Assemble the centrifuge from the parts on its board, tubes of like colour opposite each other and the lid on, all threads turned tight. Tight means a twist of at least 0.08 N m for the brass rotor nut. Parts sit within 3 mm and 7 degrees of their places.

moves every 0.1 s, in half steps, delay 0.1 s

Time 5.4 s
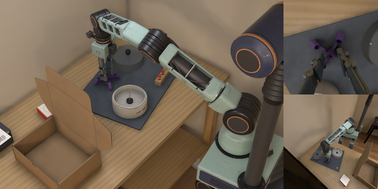C545 R458838619500600500544500590034e509747552

R500500500500498500477
Re495504495
hold
hold
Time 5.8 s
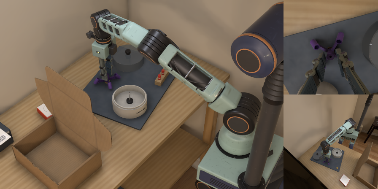C545 R458838619500600500543500590021e509747552

hold
hold
R500498500500502500493
R500498500500502500504
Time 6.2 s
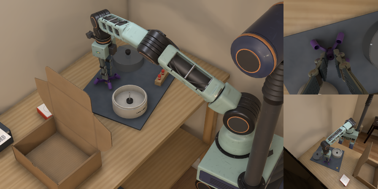C545 R458838619500600500543500590017e509747552

hold
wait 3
R500476500
R502450499500498500500
R509428490500492500500
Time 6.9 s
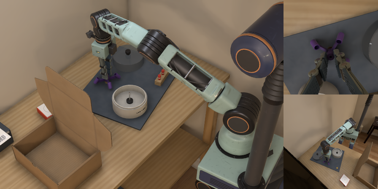C545 R458837619500600500544500590017e509747551

R516424477500486500500
R528432459500476500500
R538452445500466500500
R541470438499462498500
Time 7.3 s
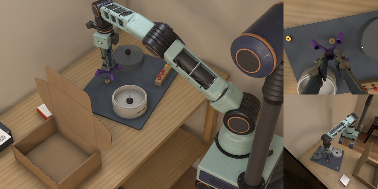C545 R462821614499600500533500594017e514735546

R541482438499462498500
R543486438499462498500e538448453
R543486438499464498500
R541488438500464498500
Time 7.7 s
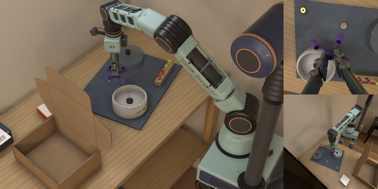C545 R471816600500600500504500600017e523721535

R541488440500462498500
R540492444499464498500
R534500451499470498500
R522510468498482500500
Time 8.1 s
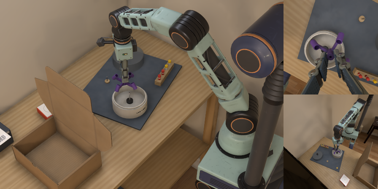C545 R480814587500600501476499597017e534711527

R510518486498492500500
R503518497
R500514498
R500506500
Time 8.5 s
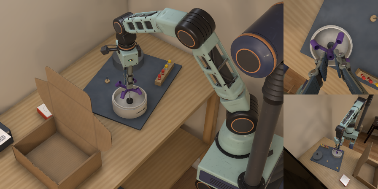C545 R484817583501600500467500595017e537709526

hold
hold
R501506502
R503512505
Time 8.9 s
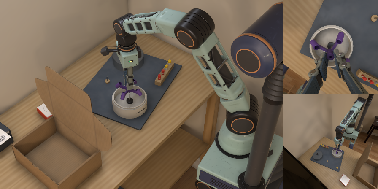C545 R484818583500600500468500595017e537709526

R503512505
R501510502
R500510500
R500510500
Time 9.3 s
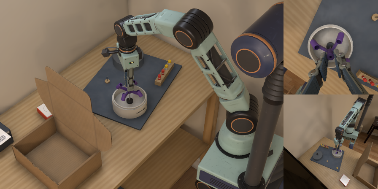C545 R484821583500600500468500595017e536710527

R500506500
hold
hold
R500516500
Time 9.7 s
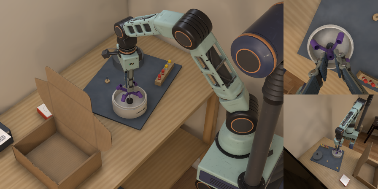C545 R484822583500600500468500595017e535710527

R500530500
R500536500
R500548498
R500532500
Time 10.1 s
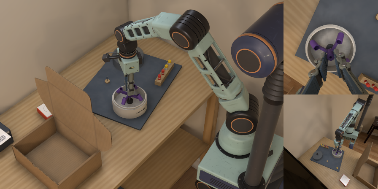C545 R484828583501600500468500595017e533712528

R502516500500500500500e486508499
R502508500e491506496
hold
hold
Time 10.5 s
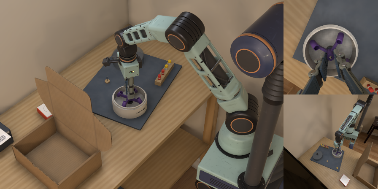C545 R484832583501600500468500595017e530714528

hold
R500500500500500500514
hold
hold
hold
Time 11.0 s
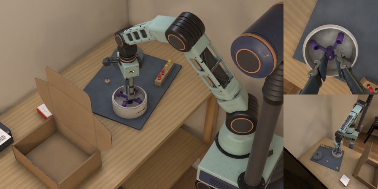C545 R484832583501600500468500595024e530714528

hold
hold
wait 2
R500476500
R498452500500498500500
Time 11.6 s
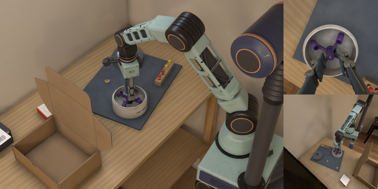C545 R484831583501600500468501595031e530714528

R489444502500494500500
R478452505500488500497
R462478505500478500500
R447502508500470498500
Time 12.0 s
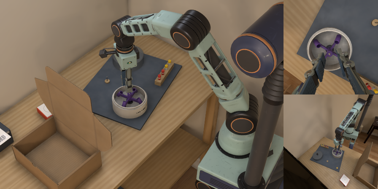C545 R481820584500600500461500592028e534711527

R438516508500466498500
R438520510498464500500
R440518510500464502500
R438518508500464502500
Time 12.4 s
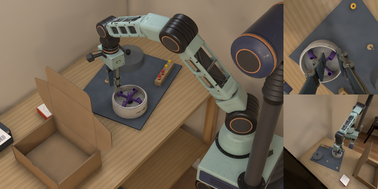C545 R467823586502600500439501579028e526718531

R438518508500464502500
R438518510500466502500
R438518508500464502500e463542516
R438518508501464502500
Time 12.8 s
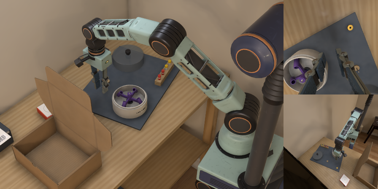C545 R454827588501600500419501559028e518726537

R438518508501466502500
R440520510500466502500
R442526509500468502500
R449532506500470502500
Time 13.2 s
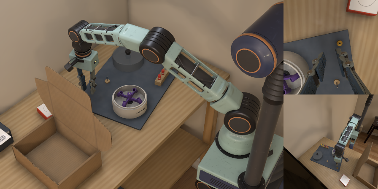C545 R440831590501600500407501536028e510737541

R466532504500480502500
R485530505501492502500
R496518501
R499506498500500500500
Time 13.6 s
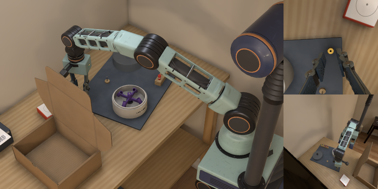C545 R434838591500600500403500524028e506747545

hold
R500500500
R500502500
R500514500
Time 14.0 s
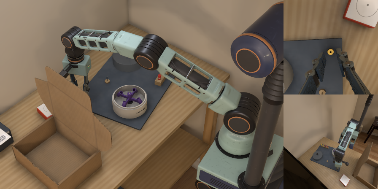C545 R434838590500600500403500524028e506747545

R500530500
R502534500
R500526500
R500514498
